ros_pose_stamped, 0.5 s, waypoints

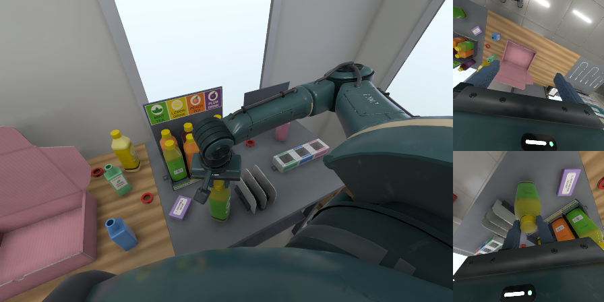R 346 -207 192, 16 -14 -98, 64 77 0, 32. L 382 337 664, 0 0 -100, 0 100 0, 110. Base. Head -36 46. Camera 95 -48 624, 56 -41 -72, -59 -81 0
right_pose: {position: {x: 0.3464, y: -0.2068, z: 0.1918}, orientation: {x: 0.339, y: 0.935, z: -0.038, w: 0.098}}
right_gripper: {position: 0.0318}
left_pose: {position: {x: 0.3822, y: 0.3368, z: 0.6639}, orientation: {x: 0.000, y: 1.000, z: 0.000, w: 0.000}}
left_gripper: {position: 0.1100}
base: {forward: 0.0000, left: 0.0000, turn_left: 0.000}
head: {pan: -0.633, tilt: 0.800}

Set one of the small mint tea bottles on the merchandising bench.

right_pose: {position: {x: 0.3462, y: -0.2057, z: 0.1877}, orientation: {x: 0.338, y: 0.935, z: -0.039, w: 0.101}}
right_gripper: {position: 0.0000}
left_pose: {position: {x: 0.3816, y: 0.3373, z: 0.6640}, orientation: {x: 0.000, y: 1.000, z: 0.000, w: 0.001}}
